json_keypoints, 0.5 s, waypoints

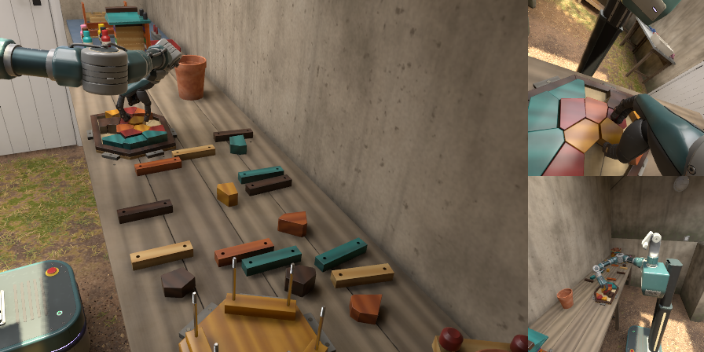R 470 -62 55, 0 0 -100, -86 50 0, 44, tips 16 14 124, 24 74 125, 6 72 125, -10 43 56, -22 41 51. Base. Camera 204 -1328 625, 43 73 -52, 88 -48 5
{"arm": {"points": [470.2, -61.8, 174.6, 498.1, -78.0, 54.7, 442.9, -45.7, 54.5], "thumb": [15.9, 14.0, 124.3], "index": [24.0, 73.7, 125.3], "middle": [6.4, 72.2, 125.2], "ring": [-10.1, 43.2, 55.7], "little": [-21.8, 41.5, 51.3]}, "base": [0.0, 0.0, 0.000]}

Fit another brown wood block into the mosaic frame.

{"arm": {"points": [470.3, -62.4, 183.1, 506.7, -83.6, 63.2, 434.6, -41.5, 63.0], "thumb": [15.1, 5.3, 124.3], "index": [24.0, 87.9, 125.3], "middle": [6.4, 87.6, 125.2], "ring": [-10.1, 41.2, 61.7], "little": [-21.8, 40.5, 54.3]}, "base": [0.1, -0.1, 0.000]}
